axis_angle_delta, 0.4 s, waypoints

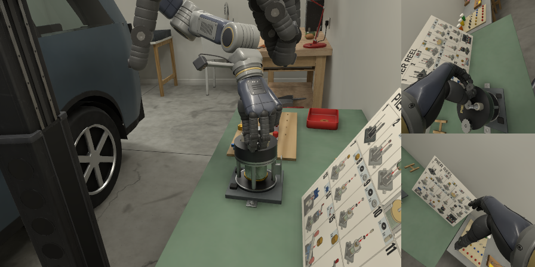R 368 -393 1248, 0 0 -100, 100 0 0, 96, tips 15 -12 123, 21 106 124, 4 106 125, -13 107 122, -28 104 102. L 432 -60 993, 0 0 -100, -29 96 0, 14, tips 22 -33 124, 23 -62 125, 6 -60 124, -10 -43 56, -22 -42 51. Base. Camera 387 -644 1288, -11 90 -42, 99 8 -8

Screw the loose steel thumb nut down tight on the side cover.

right position: 0.1 0.0 0.0
left position: 0.0 0.0 0.0; rotation: 0.20 0.40 -0.90 0.4; gripper: 1.7; thumb: 0.0 0.2 0.0; index: 0.0 -0.3 0.0; middle: -0.1 -0.2 0.0; ring: 0.0 0.0 0.0; little: 0.0 0.0 0.0
base: 0.0 0.0 0.0
